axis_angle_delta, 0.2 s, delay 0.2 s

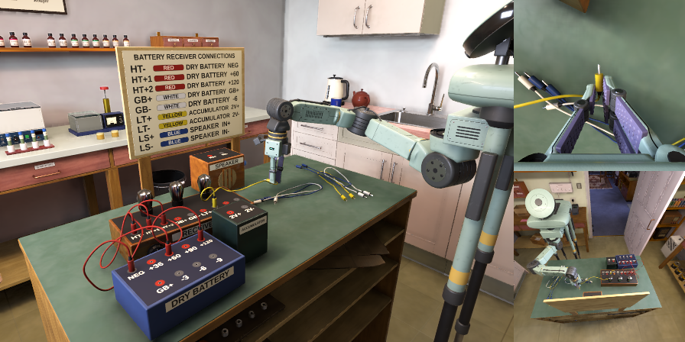R 692 267 45, 4 4 -100, 37 -93 -2, 10. Base. Camera -72 1071 482, 68 -64 -35, -68 -73 1

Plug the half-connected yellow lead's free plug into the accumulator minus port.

position: -7.0 3.3 7.8; rotation: 0.53 -0.31 -0.79 28.7; gripper: 0.0
base: 0.0 0.0 0.0
